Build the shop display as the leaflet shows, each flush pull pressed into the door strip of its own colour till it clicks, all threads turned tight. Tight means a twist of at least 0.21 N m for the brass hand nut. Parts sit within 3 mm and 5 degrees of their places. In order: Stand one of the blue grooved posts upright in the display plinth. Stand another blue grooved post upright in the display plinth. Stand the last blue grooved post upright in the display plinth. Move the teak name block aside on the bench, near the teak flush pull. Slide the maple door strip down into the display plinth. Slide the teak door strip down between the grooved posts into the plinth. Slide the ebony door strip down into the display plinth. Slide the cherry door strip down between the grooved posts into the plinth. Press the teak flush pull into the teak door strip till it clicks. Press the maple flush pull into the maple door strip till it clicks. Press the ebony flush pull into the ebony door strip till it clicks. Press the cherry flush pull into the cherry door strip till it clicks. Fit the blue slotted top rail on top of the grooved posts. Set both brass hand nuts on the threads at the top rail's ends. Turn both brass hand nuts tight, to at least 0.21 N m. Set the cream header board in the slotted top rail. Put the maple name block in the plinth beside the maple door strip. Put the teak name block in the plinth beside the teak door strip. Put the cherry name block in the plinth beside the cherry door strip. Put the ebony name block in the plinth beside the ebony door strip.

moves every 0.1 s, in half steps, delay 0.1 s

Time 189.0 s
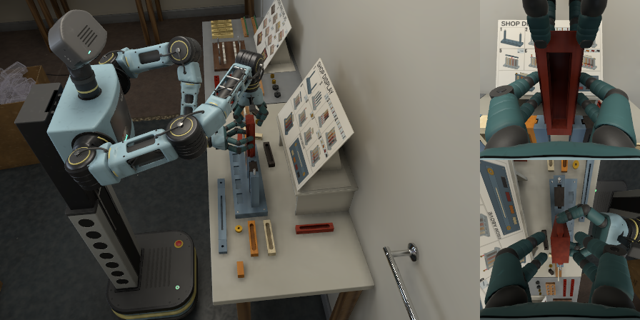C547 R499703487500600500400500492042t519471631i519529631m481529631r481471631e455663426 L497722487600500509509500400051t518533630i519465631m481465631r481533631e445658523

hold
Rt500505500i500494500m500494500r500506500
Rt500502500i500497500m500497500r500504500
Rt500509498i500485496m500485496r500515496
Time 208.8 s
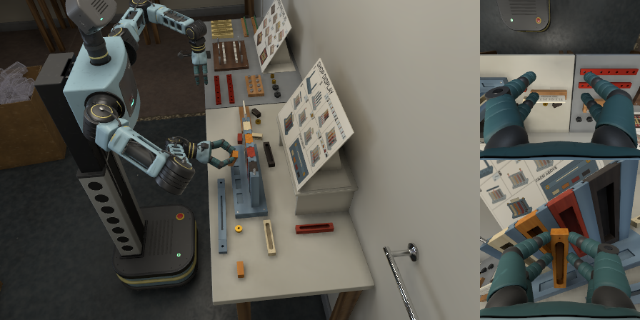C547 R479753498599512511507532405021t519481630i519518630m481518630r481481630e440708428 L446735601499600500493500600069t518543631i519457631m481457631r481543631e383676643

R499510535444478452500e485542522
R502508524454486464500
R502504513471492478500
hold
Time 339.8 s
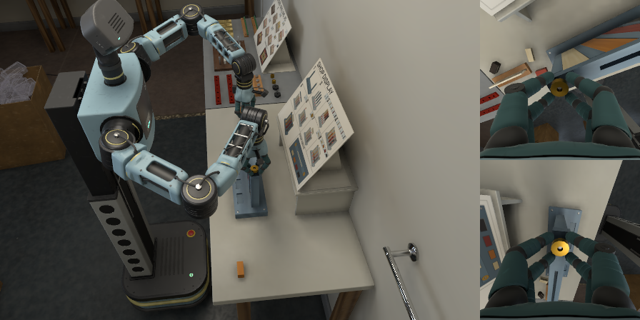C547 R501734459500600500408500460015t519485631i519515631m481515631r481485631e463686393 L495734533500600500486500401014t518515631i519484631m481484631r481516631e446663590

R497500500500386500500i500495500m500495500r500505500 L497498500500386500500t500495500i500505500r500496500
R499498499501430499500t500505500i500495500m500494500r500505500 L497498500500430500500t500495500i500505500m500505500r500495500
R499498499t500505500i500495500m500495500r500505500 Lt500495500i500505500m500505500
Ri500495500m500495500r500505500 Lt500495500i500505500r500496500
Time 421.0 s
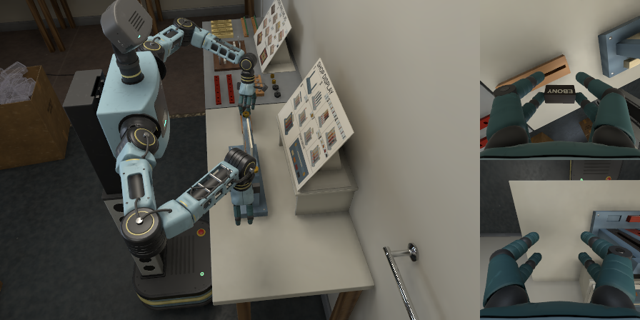C547 R491735415500600500491500600060t519462631i519538631m481538631r481462631e435679363 L493766574497597475453476415045t518531631i519470631m481469631r481531631e427686613

L403480376481614465500
L407484375485616466500r500495499
L410490372489618471500m500506499e510500498
L422494367494620475500r500494499e546514486
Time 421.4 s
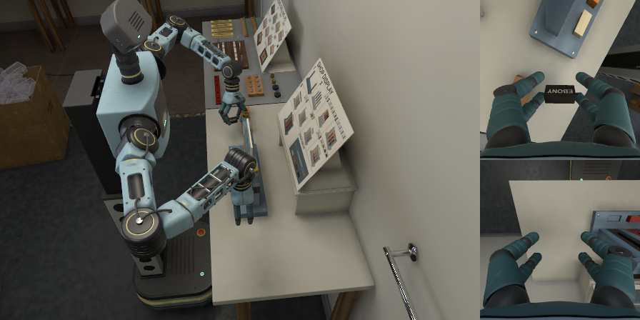C547 R490735415500600500491500600060t519462631i519538631m481538631r481462631e435679363 L475763550496595469404488475045t518531631i519470631m481469631r481531631e422685614

L435498360498620476500e581524473
L454502351502618474500
L473504344505612472500
L491506339508606466500
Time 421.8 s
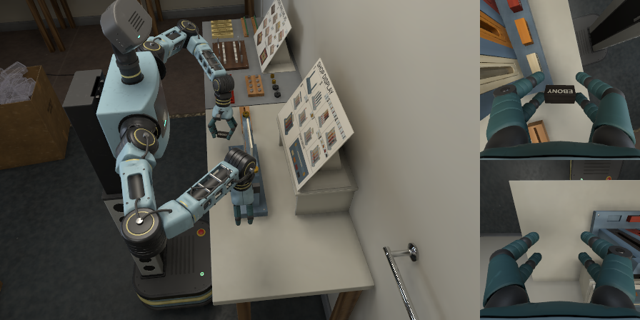C547 R491735415500600500491500600060t519462631i519538631m481538631r481462631e435680363 L469764528491597475407501536045t518531631i519470631m481469631r481531631e440691607

L504508337509598462500
L513510338512590459500r500493499e634530354
L521512340512584456500e617518338
L526518342515576453500m500507499r500493499e595510325
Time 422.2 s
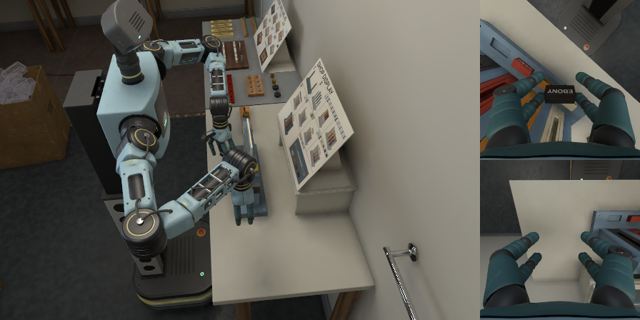C547 R491735415500600500491500600060t519462631i519538631m481538631r481462631e435680363 L471766500502599485442514581045t518531631i519470631m481469631r481531631e464697583

L532526348517570450500r500493499
L534534361517558453500r500493499
L534542380516548457500r500493498
L529542409513534466500m500507498
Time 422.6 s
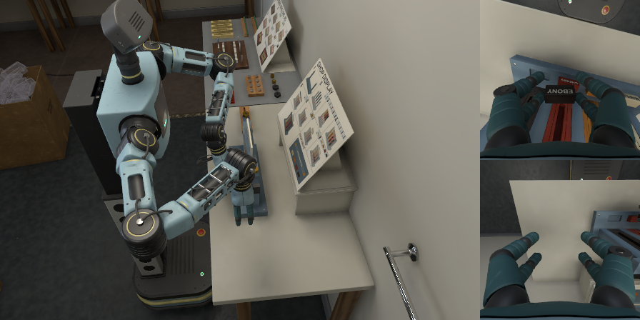C547 R491735415500600500491500600060t519462631i519538631m481538631r481462631e435679363 L478771475524597491481514597045t518531631i519470631m481469631r481531631e473699554

L523536436509522473500
L513522466504512484500
L505512486
Lr500492499
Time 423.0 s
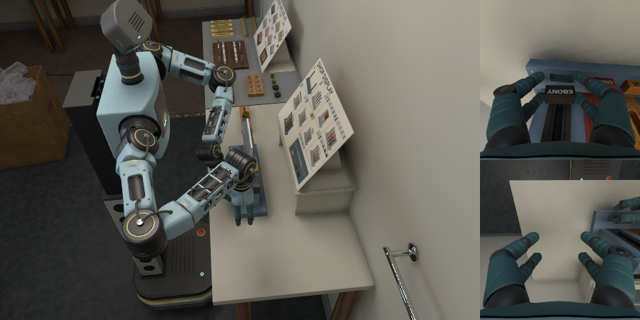C547 R491735415500600500491500600060t519462631i519538631m481538631r481462631e435679363 L481776466534594493493510599045t518531631i519470631m481469631r481531631e473701543

hold
hold
hold
Lm500508500
hold
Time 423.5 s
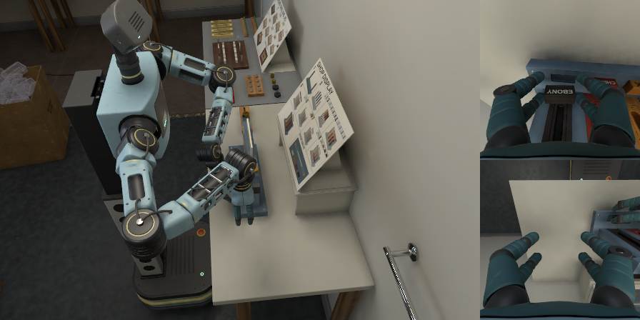C547 R491735415500600500491500600060t519462631i519538631m481538631r481462631e435679363 L481776466534594492493511599045t518531631i519470631m481469631r481531631e473701543

hold
hold
Lr500492500
L499500504
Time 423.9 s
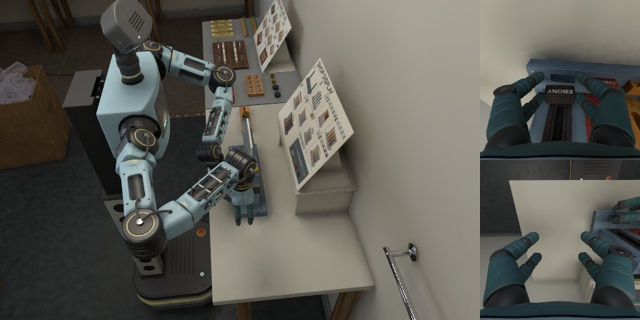C547 R491735415500600500491500600060t519462631i519538631m481538631r481462631e435679363 L481776467534594492492511599045t518531631i519470631m481469632r481531631e473701543

hold
Lm500509498
L499498504
hold
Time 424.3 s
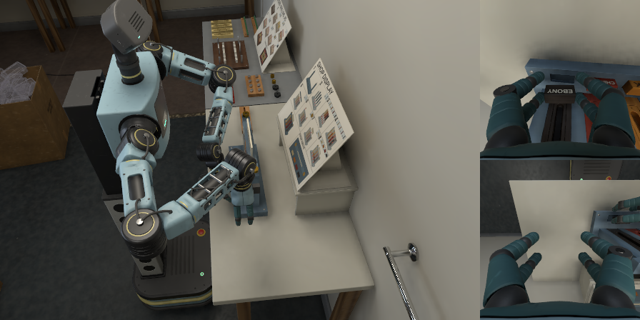C547 R491735415500600500491500600060t519462631i519538631m481538631r481462631e435679363 L481777467534594492492511599045t518531631i519470631m481469631r481531632e473701543

Lr500491498
hold
L499502501
L499506501501500499500
L499516501
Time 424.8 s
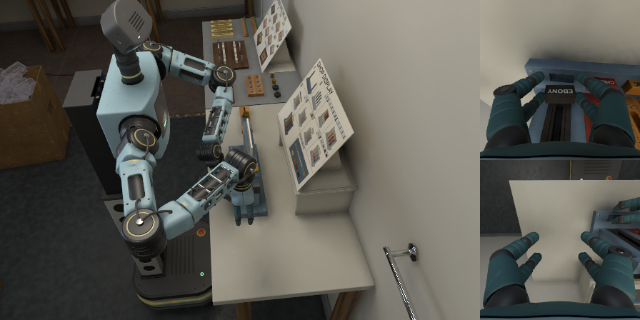C547 R491735415500600500491500600060t519462631i519538631m481538631r481462631e435679363 L481777467534594492492511599045t518531631i519470631m481469631r481531631e473701543

L500524500501498496500r500491498
L501530501
L500526500
L499520504501500499500
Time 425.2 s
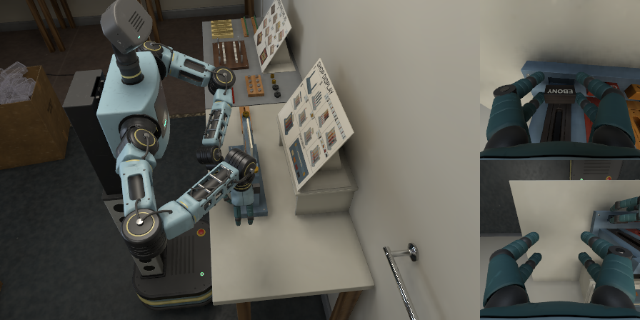C547 R491735415500600500491500600060t519462631i519538631m481538631r481462631e435679363 L482781467536593493492510599045t518531631i519470631m481469631r481531631e472703542

L497512506506500500500r500490498
L497506506510500501500e501494482
L496504502516500501500
L496504499516500504500
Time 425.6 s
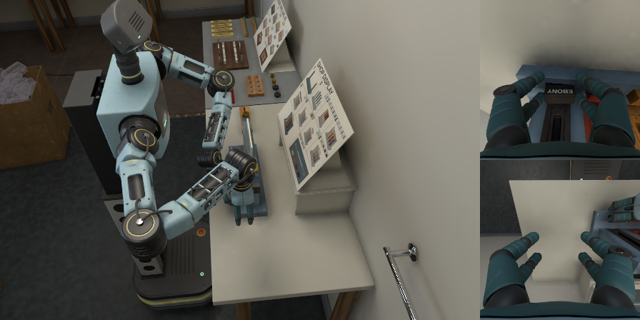C547 R491735415500600500491500600060t519462631i519538631m481538631r481462631e435679363 L482783467536593497492507599045t518531631i519470631m481468631r481530631e472703539

L493502499511500508500m500510498
L496500499503500514500
L500498500500500520500
L504500501498500523500m500511498r500492498
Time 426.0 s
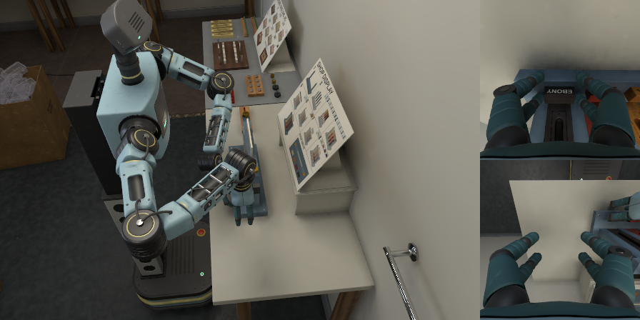C547 R491735415500600500491500600060t519462631i519538631m481538631r481462631e435680363 L481784467529596502492500600045t518531631i519470631m481468631r481530631e471704537

L506502503499500521500
L504502501498500517500
hold
L500500500r500491499
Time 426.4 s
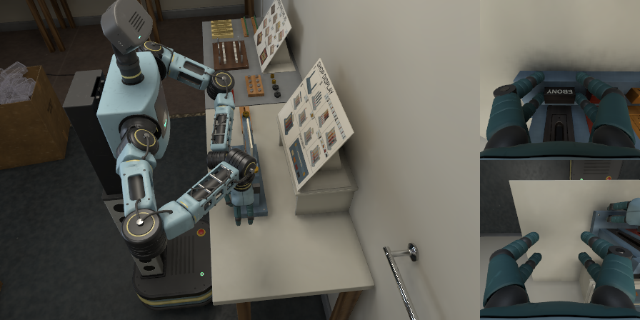C547 R491735415500600500491500600060t519462631i519538631m481538631r481462631e435680363 L482784467519598502492500600045t518531631i519470631m481469631r481531631e471704538

hold
L499500501
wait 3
Lt500508500i500492500m500502500r500499500
Lm500500499r500500499
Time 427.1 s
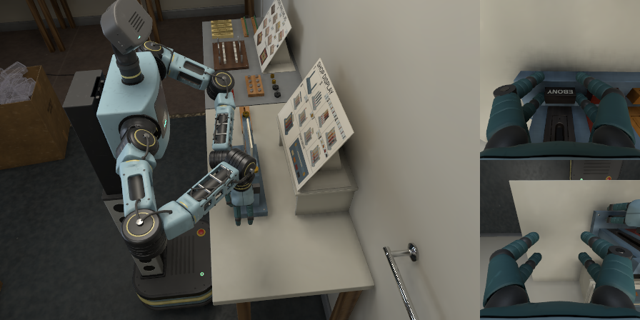C547 R491735415500600500491500600060t519462631i519538631m481538631r481462631e435680363 L482784467518598501492500600045t518531631i519470631m481469631r481531631e471704538

Lm500499500r500501500
Lm500498500r500502500
Lm500497500r500503500
Lm500496500r500504500
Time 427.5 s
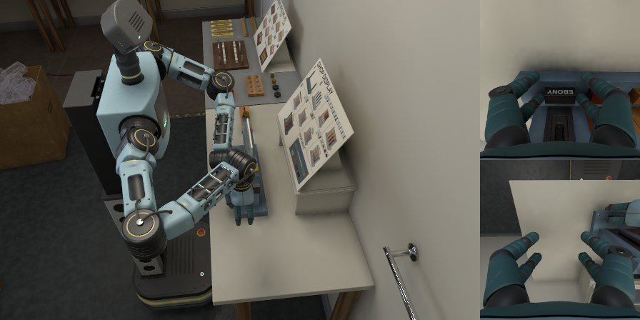C547 R491735415500600500491500600060t519462631i519538631m481538631r481462631e435680363 L482784467518598501492500600060t518538631i519462631m481467631r481534631e471704538

Lm500495500r500504500
Lr500504501
hold
Lm500498500r500502500
hold
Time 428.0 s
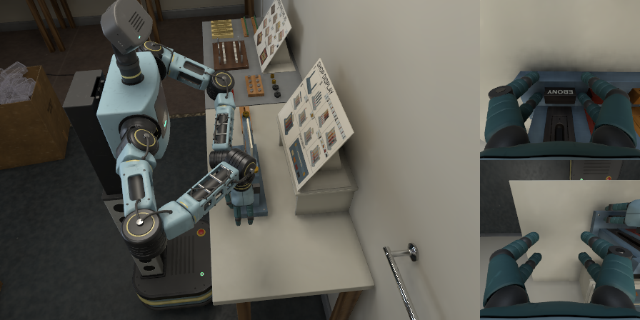C547 R491735415500600500491500600060t519462631i519538631m481538631r481462631e435680363 L482784467518598501492500600060t518538631i519462631m481462631r481539631e471704538

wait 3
L497490503
L493468502
L487440507500502500500
L482416522501504501500
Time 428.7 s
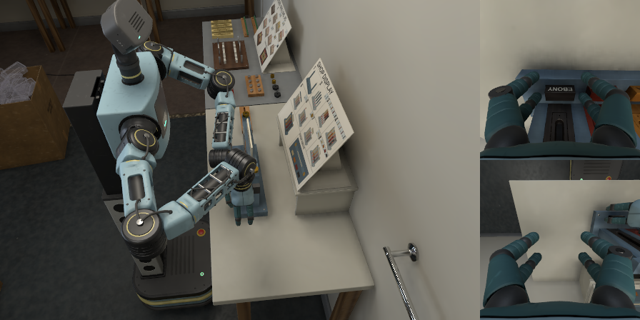C547 R491735415500600500491500600060t519462631i519538631m481538631r481462631e435680363 L481780467518598501492500600060t518538631i519462631m481462631r481539631e472702539

L481404546503506506500
L480404578504510510500e520442577
L483410608506512511500
L484422629506512514500
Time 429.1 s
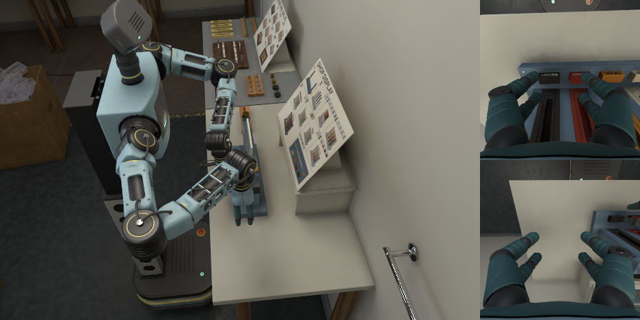C547 R491735415500600500491500600060t519462631i519538631m481538631r481462631e435680363 L478762481514599502498498600060t518538631i519462631m481462631r481539631e475693552

L486434639507512515500
L488444643509510517500
L490450646507506515500
L492454647506504517500
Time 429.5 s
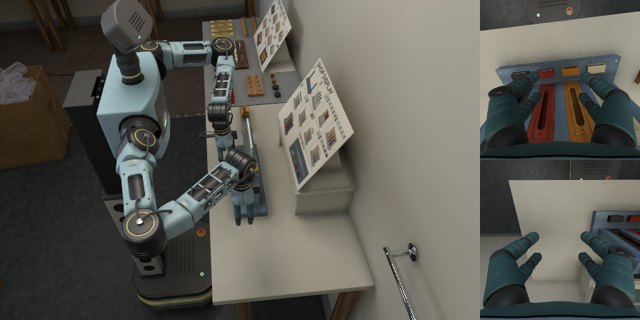C547 R491735415500600500491500600060t519462631i519538631m481538631r481462631e435679363 L476753502506600504504496600060t518538631i519462631m481462631r481539631e471686575

L495456650506500517500
L498458650503498517500e412464618
L499460651503494517500
L502460651500492514500
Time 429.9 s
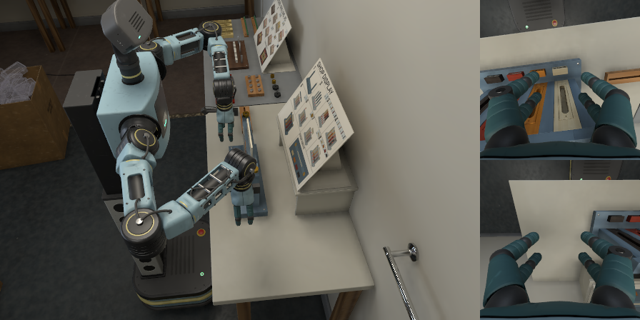C547 R491735415500600500491500600060t519462631i519538631m481538631r481462631e434679363 L475746527497600505504495600060t518538631i519462631m481462631r481539631e456680597

L503462653500490511500
L505462651497490506500
L505464648497488500500
L504466643497488492500
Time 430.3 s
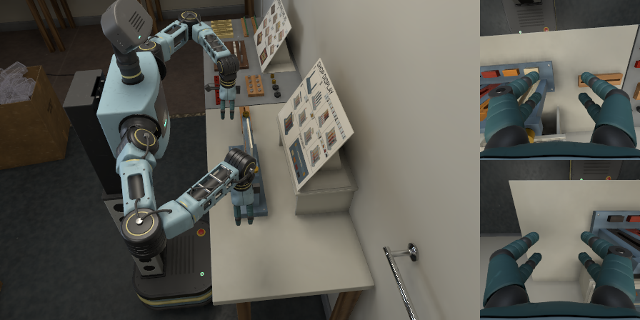C547 R491735415500600500491500600060t519462631i519538631m481538631r481462631e435679363 L476739553493600502498498600060t518538631i519462631m481462631r481539631e433678612

L503472627497488489500
L501478603500490489500
L502484574501494490500
L501490542
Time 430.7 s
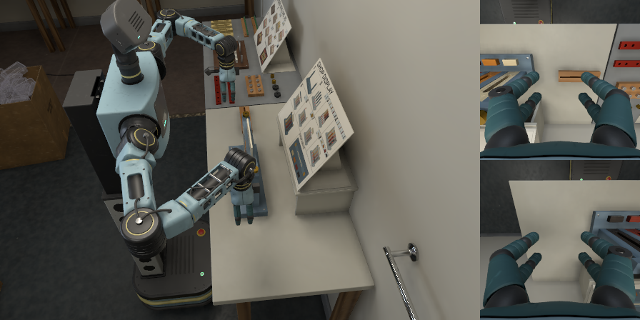C547 R490735415500600500491500600060t519462631i519538631m481538631r481462631e435680363 L477735572499600500492500600060t518538631i519462631m481462631r481539631e415677616

hold
hold
hold
hold
hold
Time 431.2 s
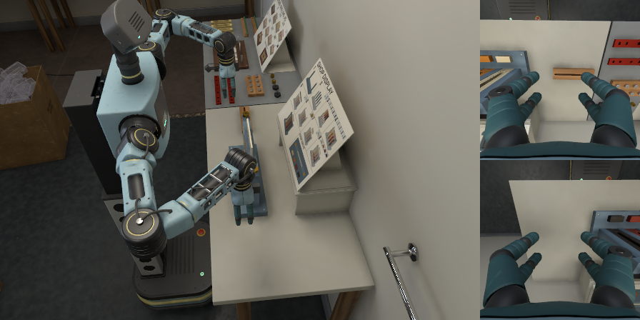C547 R491735415500600500491500600060t519462631i519538631m481538631r481462631e435680363 L477735574500600501492499600060t518538631i519462631m481462631r481539631e413677616

hold
hold
hold
L498498496
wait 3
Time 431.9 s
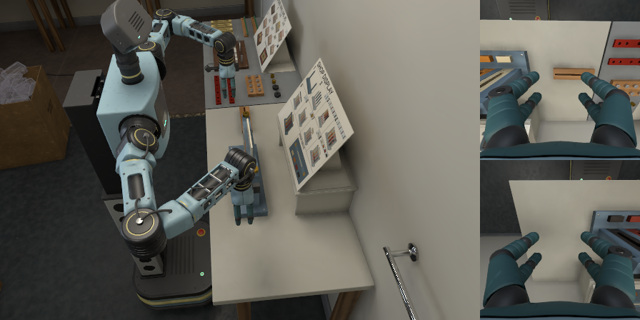C547 R491735415500600500491500600060t519462631i519538631m481538631r481462631e435680363 L477735574500600501492499600060t518538631i519462631m481462631r481539631e413677616

hold
hold
hold
hold
